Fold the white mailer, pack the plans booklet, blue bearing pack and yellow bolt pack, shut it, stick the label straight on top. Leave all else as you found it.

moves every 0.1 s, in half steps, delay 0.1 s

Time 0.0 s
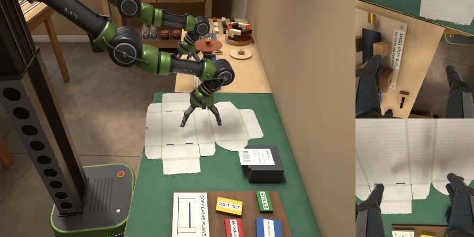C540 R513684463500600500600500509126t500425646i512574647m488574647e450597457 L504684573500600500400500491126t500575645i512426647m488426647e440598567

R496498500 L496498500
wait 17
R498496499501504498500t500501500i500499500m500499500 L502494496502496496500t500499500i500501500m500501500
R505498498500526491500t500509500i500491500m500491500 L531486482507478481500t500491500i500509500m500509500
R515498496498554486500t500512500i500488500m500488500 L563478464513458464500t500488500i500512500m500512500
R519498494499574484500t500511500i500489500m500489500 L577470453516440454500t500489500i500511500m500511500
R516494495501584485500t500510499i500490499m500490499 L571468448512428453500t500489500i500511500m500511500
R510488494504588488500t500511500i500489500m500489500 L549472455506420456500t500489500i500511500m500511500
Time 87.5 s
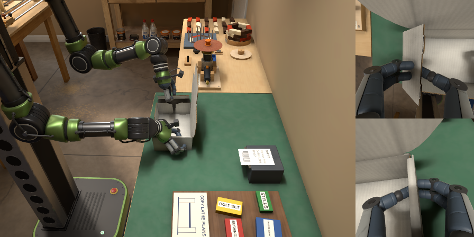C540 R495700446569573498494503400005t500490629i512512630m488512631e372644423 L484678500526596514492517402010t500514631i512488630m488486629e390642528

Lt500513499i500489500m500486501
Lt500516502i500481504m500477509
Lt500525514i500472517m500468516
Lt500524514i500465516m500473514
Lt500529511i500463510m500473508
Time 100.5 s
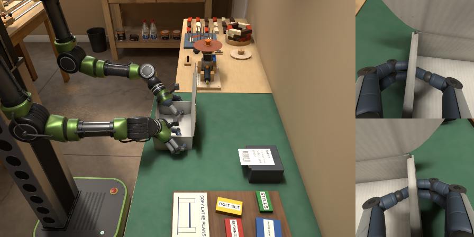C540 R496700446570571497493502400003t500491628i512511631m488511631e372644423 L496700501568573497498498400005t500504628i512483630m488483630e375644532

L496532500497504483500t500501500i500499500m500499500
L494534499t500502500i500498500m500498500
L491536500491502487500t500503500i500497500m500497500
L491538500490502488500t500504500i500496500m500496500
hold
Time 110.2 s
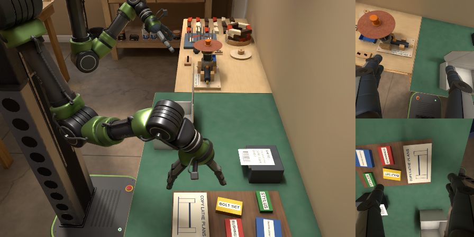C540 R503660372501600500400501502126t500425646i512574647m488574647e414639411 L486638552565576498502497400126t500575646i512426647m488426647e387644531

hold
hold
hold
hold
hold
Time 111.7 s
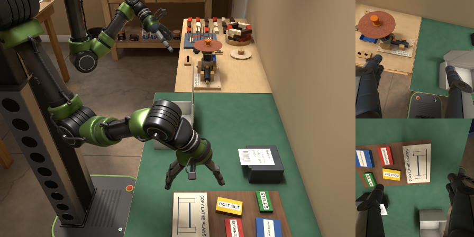C540 R501660371502600500400502503126t500425646i512574647m488574647e414641411 L484638551565576499502497400126t500575646i512426647m488426647e387645531

R497566501e497556501 L497566501e495556497
R499564502e497558501 L499564502e496556498
R499562502e499556502 L499562502e496556498
R497554501e500556500 L497554501e500556500
R497554501e500556500 L497556501e500556500
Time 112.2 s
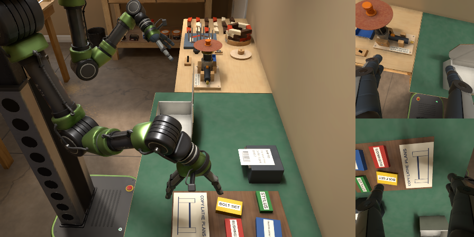C540 R500674371502600500400502503126t500425646i512574647m488574647e413652411 L484651551565576499502497400126t500575646i512426647m488426647e386656530

R497552501e501556498 L497554501e502556501
R497552501e503556499 L497552501e502556501
R498542499e505554498 L497544501e508558506
R498526499e506540496 L497528501e508544506
hold
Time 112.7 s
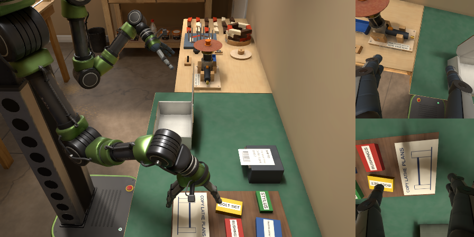C540 R500683371502600500400502503126t500425646i512574647m488574647e414663411 L483661551565576499502497400126t500575646i512426647m488426647e387667531

R499502502
hold
hold
R489524499499502502500t500501500i500499500m500499500 Lt500493500i500507500m500506500
R482548496t500505502i500496501m500496501 Lt500488500i500512500m500512500
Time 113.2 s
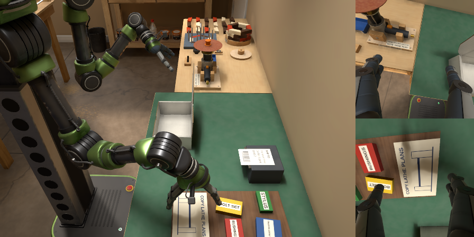C540 R500685371501600500400501503126t500426646i512574647m488573647e414664411 L483662551565576499502497400125t500572646i512430647m488430647e387669531

R480562495501502503500t500502500i500499500m500499500 Lt500488500
R484562496501502503500t500505502i500496501m500497501 Lt500489499i500510499m500510499
R490554497t500499500i500499500m500499500 Lt500489499i500510499m500510499
R494548499t500503501i500496501m500497501 Lt500489500i500511500m500511500
R496532500t500504498i500495499m500495499 Lt500488500i500512500m500512500
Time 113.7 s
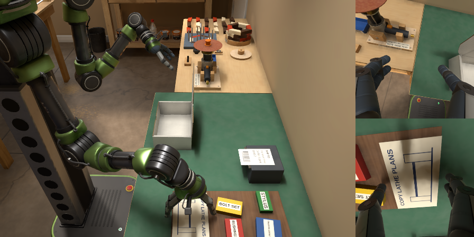C540 R498696370500600500400500504124t500428647i512570647m488570648e409666413 L483662551565576499502497400093t500555645i512445646m488445646e387669531

R497518501t500509498i500490499m500490499 Lt500487500i500513500m500513500
Rt500508498i500491499m500491499 Lt500488500i500512500m500512500
Rt500501500i500501500m500501500 Lt500488500i500512500m500512500
Rt500502502i500500501m500500501 Lt500488500i500512500m500512500
Rt500506502i500496501m500497501 Lt500498500i500502500m500502500
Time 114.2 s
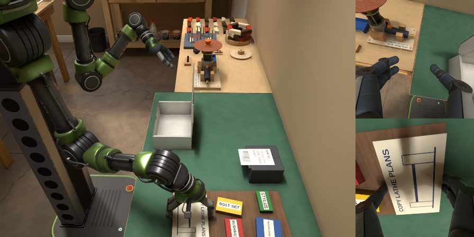C540 R498698370500600500400500504110t500436646i512563647m488563647e409666413 L483662551565576499502497400054t500536645i512465647m488465647e387669531

Rt500509501i500492501m500492501 Lt500494499i500504499m500504499
Lt500499500i500501500m500501500
Lt500495500i500504500m500504500
Rt500507501 Lt500498500
Lt500498500i500502500m500502500
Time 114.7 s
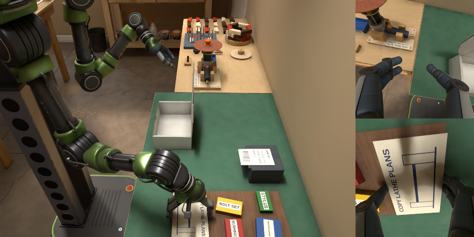C540 R497698370500600500400500504106t500438646i512561647m488561647e409666413 L483662551565576499502497400048t500532645i512467646m488467646e387669531

R497494501 Lt500494499i500504500m500504500
R497470501 Lt500499500i500501500m500501500
R497442501 Lt500496500i500504500m500504500
R499422502498498499500 Lt500503501i500501500m500501500
R496418504500490500500 Li500500501m500500501
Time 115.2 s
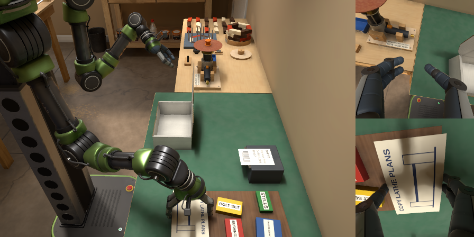C540 R497690370500600500400500503106t500438646i512561647m488561647e410665412 L483662551565576499502497400042t500530645i512471646m488471646e387669531

R489434517500460500500 Li500499500m500499500
R479452528500424500500
R473470540500392500500
R468480547499376497500
R464486554491374482500
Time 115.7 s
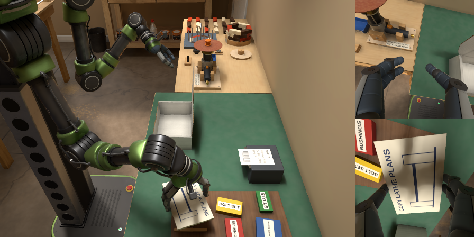C540 R493682376501600499415500447106t500438646i512561647m488561647e413664410 L483662551565576499502497400045t500532646i512470647m488470647e387669531

R460488558485378463500
R454490564472386444500
R450488569461394431500
R450488569446400428500
R454490566433404433500
